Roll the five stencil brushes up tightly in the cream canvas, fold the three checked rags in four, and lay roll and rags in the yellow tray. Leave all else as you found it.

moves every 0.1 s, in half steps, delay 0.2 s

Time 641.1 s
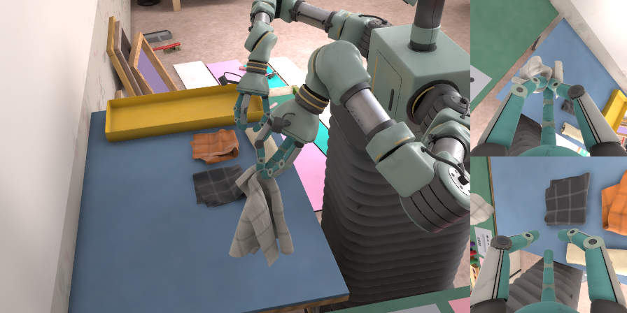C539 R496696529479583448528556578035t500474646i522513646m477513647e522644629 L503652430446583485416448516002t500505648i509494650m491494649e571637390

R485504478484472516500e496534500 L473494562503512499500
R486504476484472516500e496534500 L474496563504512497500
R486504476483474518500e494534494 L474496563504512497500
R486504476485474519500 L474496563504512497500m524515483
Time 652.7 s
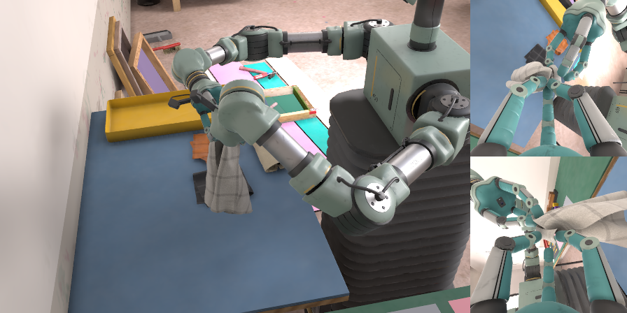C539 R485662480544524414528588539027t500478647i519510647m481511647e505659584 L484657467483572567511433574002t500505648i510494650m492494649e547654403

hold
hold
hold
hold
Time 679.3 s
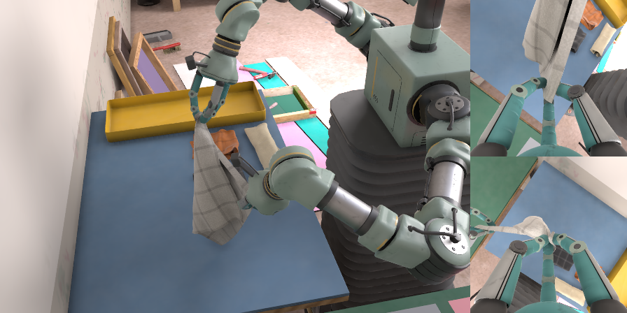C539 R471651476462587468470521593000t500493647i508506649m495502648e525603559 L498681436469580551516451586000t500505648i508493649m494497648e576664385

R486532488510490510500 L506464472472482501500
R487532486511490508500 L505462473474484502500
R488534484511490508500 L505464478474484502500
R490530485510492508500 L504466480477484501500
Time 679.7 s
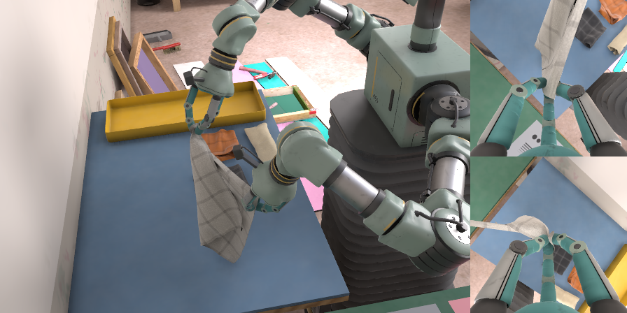C539 R468657474460587472465514593000t500493647i508506649m495502648e524607553 L499677430466587536507464593000t500505648i508493649m494497648e576658385

R494524485508492507500 L504470484478486502500
R496518491506494506500 L504476489485490503500
R498514495 L504482493490492501500
hold
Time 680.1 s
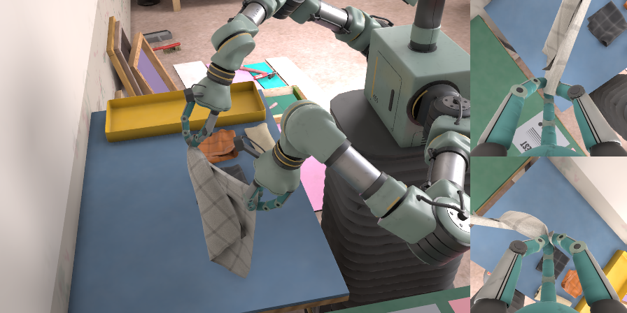C539 R466663470458587475458505591000t500493647i508506649m495502648e524610548 L499671424462591517497481598000t500505648i508493649m494497648e575652385

R501500503502500501500 L503492499497498501500
R501498503 L502496501
hold
hold
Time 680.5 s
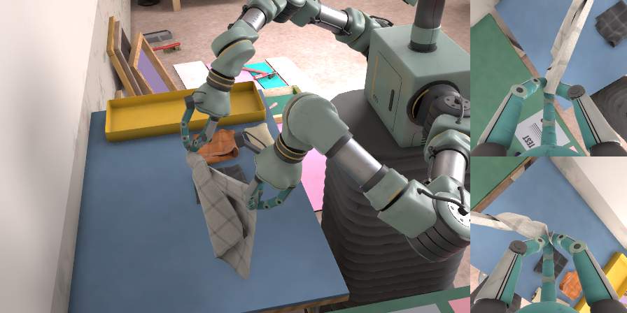C539 R465665469457587476457503590000t500493647i508506649m495502648e523611546 L499669423460591512494485599000t500505648i508494649m494497648e575650386

hold
hold
hold
hold
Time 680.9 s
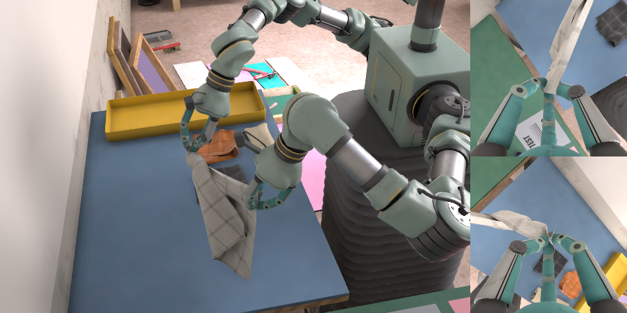C539 R465665469457587477457502590000t500493647i508506649m495502648e524612546 L499669423460591511494485599000t500505648i508494649m494497648e575650386

hold
hold
hold
hold
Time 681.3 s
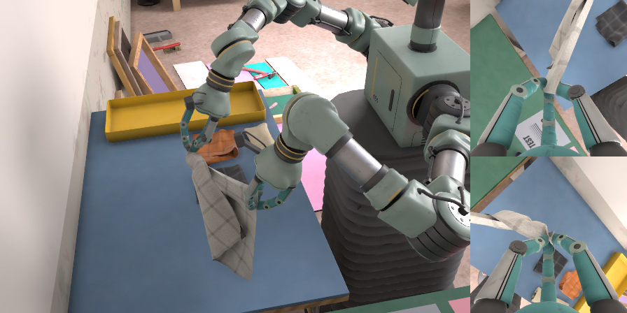C539 R465665469457587477457503590000t500493647i508506649m495502648e524612546 L499669423460591511494485599000t500505648i508494649m494497648e575650386

hold
hold
hold
hold
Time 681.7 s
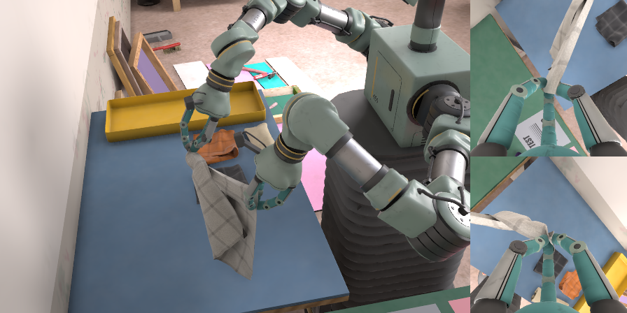C539 R465665469457587477457503590000t500493647i508506649m495502648e524612546 L499669423460591511494485599000t500505648i508494649m494497648e575650386

hold
hold
R503498504496506500500
R503498504494512499500
R502496505489520494500
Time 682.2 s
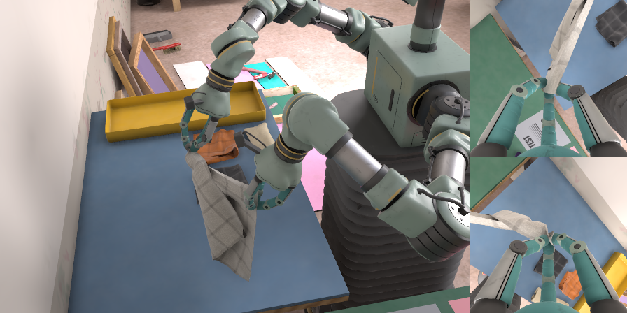C539 R465665469457587477457503590000t500493647i508506649m495502648e524612546 L499669423460591511494485599000t500505648i508494649m494497648e575650386

R500496504488526493500 L502498501
R501498503484532491500
R501498503482536490500
R503498504481538489500 L502498501
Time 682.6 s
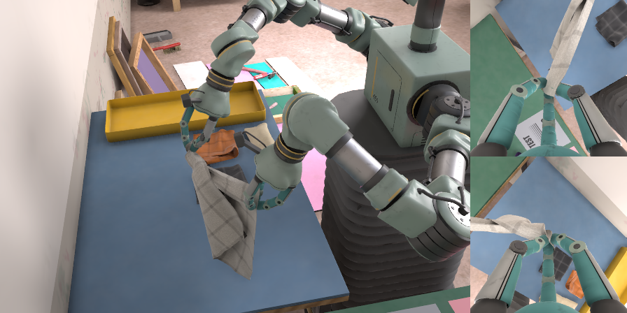C539 R465665469457587476466509594000t500494647i508505649m495502648e523611546 L499669423460591511494485599000t500505648i508493649m494497648e575650386

R503498504481538489500
R503498504481538489500 L502498501498500499500
R503498504481538489500
R503498504481538489500
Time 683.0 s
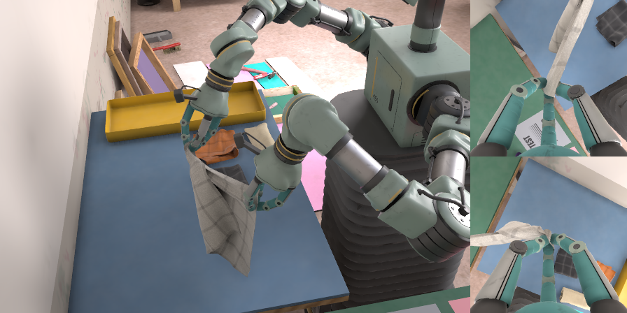C539 R465665469457587477486519597000t500494647i508505649m495502647e523612546 L499669423460591511494485599000t500505648i508493649m494497648e575650386

R503498504481538489500
R503496504481538489500
R503496504481538489500
R503496504482538490500
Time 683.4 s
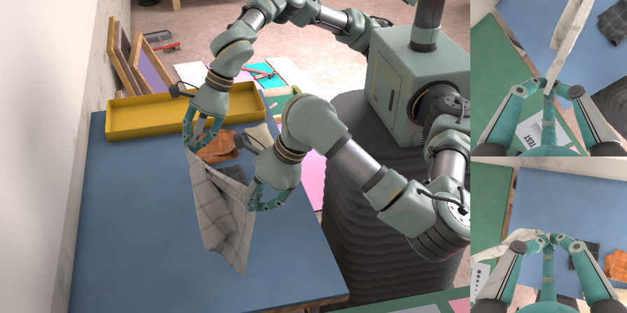C539 R465666469457587476511531594000t500494647i508505649m495502647e523612546 L499669422461591511494486599000t500505648i508493649m494497648e575650386

R503498504482538490500
R503498504482538490500
R503498504481538489500
R503496504481538489500 L504498502
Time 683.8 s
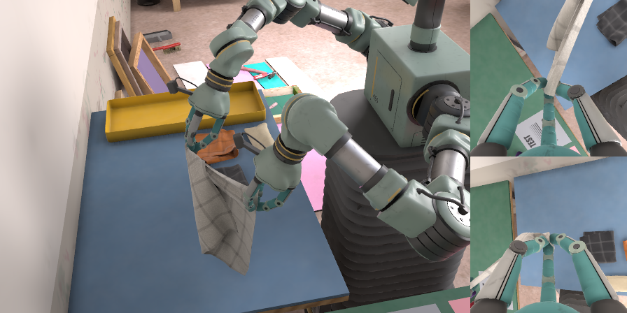C539 R465665469457587477537541583000t500494647i508505649m495502647e523612546 L499669422461591511494486599000t500505648i508494649m494497648e575650386

R503496504481538489500
R502496505481540489500
R502498505481540489500 L504496502
R502498505481538489500
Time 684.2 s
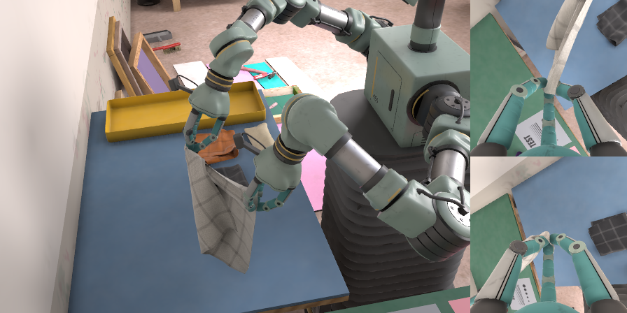C539 R465666469457587477556546569000t500494647i508505649m495502647e523612546 L499669422461591511494486599000t500505648i508494649m494497648e575650386

R502498505482538490500
R502496505482538490500
R502496505482540490500
R500496504481540489500
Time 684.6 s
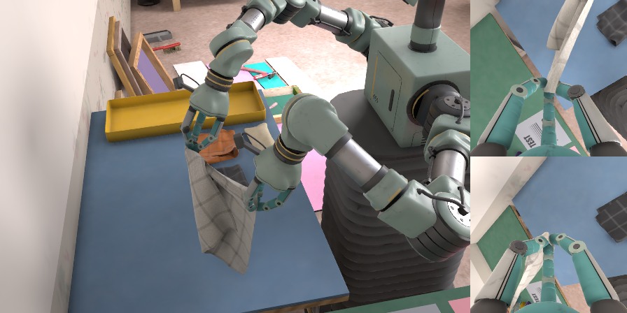C539 R465666469458587476575548545000t500494647i508505649m495502647e523612546 L499669422461591511494486599000t500505648i508494649m494497648e575650386

R500498504481540489500e503502490
R499498506481538489500
R501496507482536490500
R501496507488526493500
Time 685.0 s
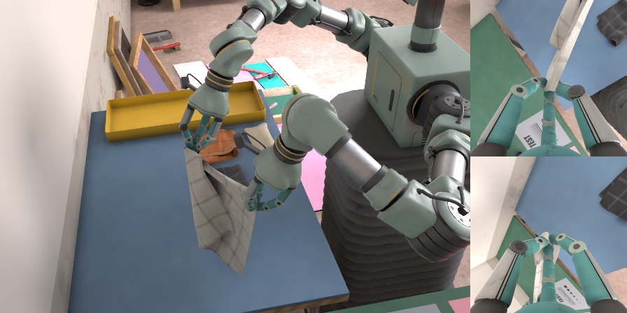C539 R465666469458588477586547520000t500494647i508505649m495503647e524612545 L499669423461591511494486599000t500505648i508494649m494497648e575650386

hold
hold
hold
R499496506500504500500
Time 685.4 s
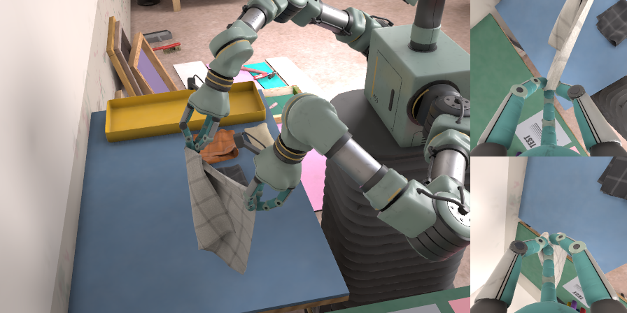C539 R465666469458588476590543501000t500494647i508505649m495503647e524611545 L499669423461591511494486599000t500505648i508494649m494497648e575650386

R498496508495514497500
R498496508488526493500
R498496508484536491500
R498496508482538490500t500516491
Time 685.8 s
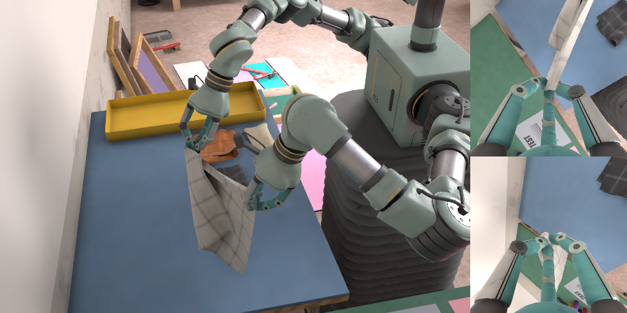C539 R465666469458588477591542498000t500494647i508505649m495503647e524611545 L499669423461591511494486599000t500505648i508494649m494497648e575650386

R498496508482540490500 L505498498
R498496508481540489500 L505498498500498500500
R498496508481540489500
R498496508481540489500
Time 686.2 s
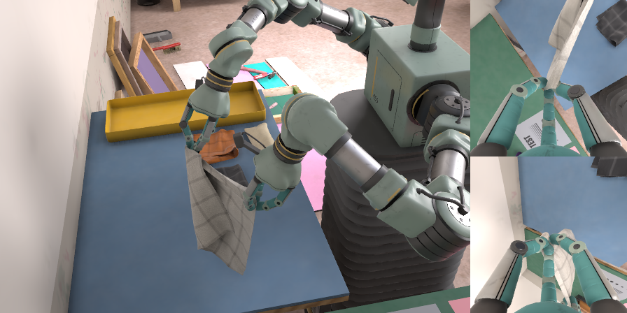C539 R465666469459588477590535474000t500495646i508505649m495504647e524611544 L499669423460591511494486599000t500506648i508494649m494497648e575650386

R497496510482540490500 L505496498
R497496510482540490500
R497496510482540490500
R497496510482542490500
